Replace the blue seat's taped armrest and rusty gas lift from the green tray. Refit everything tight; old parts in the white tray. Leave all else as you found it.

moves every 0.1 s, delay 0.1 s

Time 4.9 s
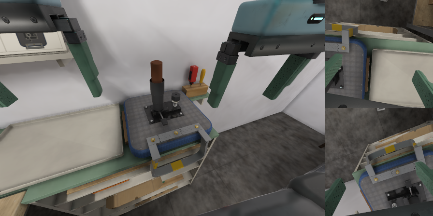C540 R539527287501600500402501480110e611488270 L460520280500600501402500479110e395500257 E488540

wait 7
E509496
E527488
E545480
E547479
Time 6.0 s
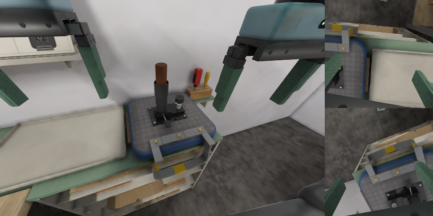C538 R544528283501600500401501489110e615489259 L465521283500600500401500488110e398501266 E493538

E533485
hold
hold
hold
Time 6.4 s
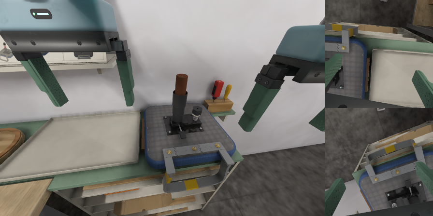C535 R551529277501600500400501500110e618491246 L472523286500600500400500499110e404503276 E500535

hold
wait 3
B501497502
B501493505
B502489509
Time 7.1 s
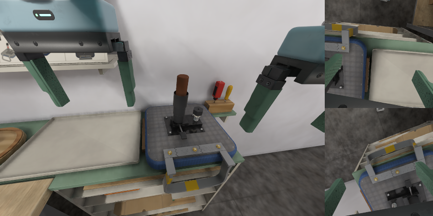C535 R551529277501600500400501501110e618491245 L472523286500600501400500499110e404503277 E500535

B503485512
B504481514
B505477517
B506474520
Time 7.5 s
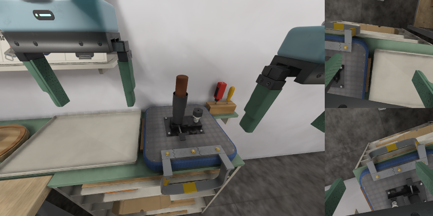C535 R551529277501600500400501501110e618491245 L472523286500600501400500499110e404503277 E500535

B507471522
B507468524
B508466526
B508464527
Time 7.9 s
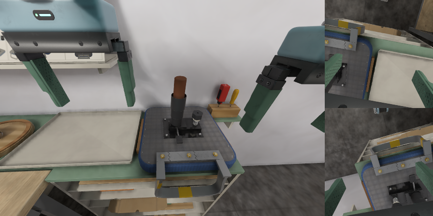C535 R551529277501600500400501501110e618491245 L472523286500600501400500499110e404503277 E500535

B509463528
B509463529
B509462529
B508462528
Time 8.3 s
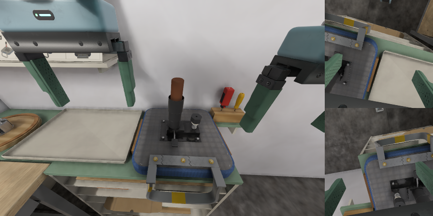C535 R551529277501600500400501501110e618491245 L472523286500600501400500499110e404503277 E500535

B508463528
B508464528
B508466527
B508467525
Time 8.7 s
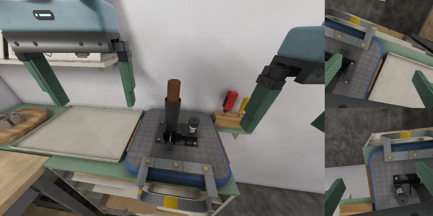C535 R551529277501600500400501501110e617491245 L472523286500600501400500499110e403503277 E500535

B507469523
B506473521
B506476519
B505479516
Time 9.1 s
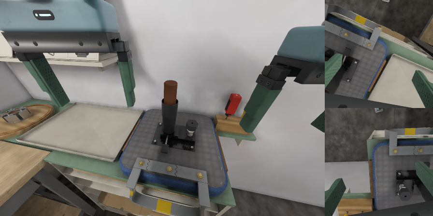C535 R551529277501600500400501501110e617491245 L472523286500600501400500499110e403503277 E500535

B504483513
B502487510
B501491506
B501495503
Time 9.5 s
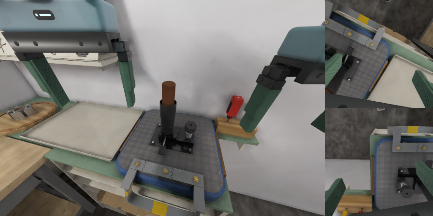C535 R551529277501600499400501501110e617491245 L472523286500600500400500499110e403503277 E500535

hold
hold
hold
hold
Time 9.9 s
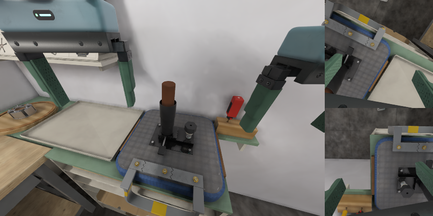C535 R551529277501600499400501501110e618491245 L472523286500600500400500499110e404503277 E500535

hold
hold
hold
hold
hold
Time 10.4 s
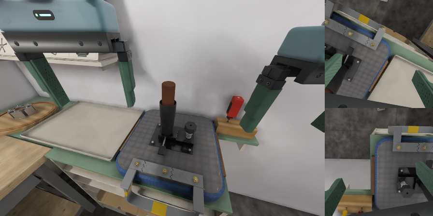C535 R551529277501600500400501501110e618491245 L472523286500600500400500499110e404503277 E500535

R501499500
R503498501501501501500
R504497502501503501500
R506497503501503501500e503498492
R507496503502503501500e504498489
